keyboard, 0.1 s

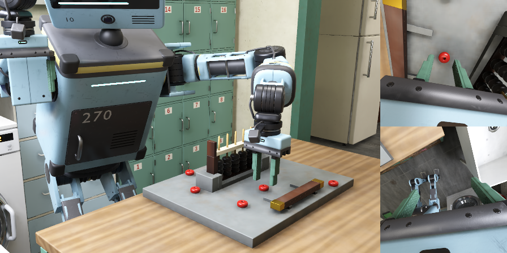R -376 176 962, 0 100 0, -84 0 -55, 110. L 195 417 1028, 0 100 -1, -71 0 70, 40. Base. Camera 476, 0 26 96, 100 -1 0

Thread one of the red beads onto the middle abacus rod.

-
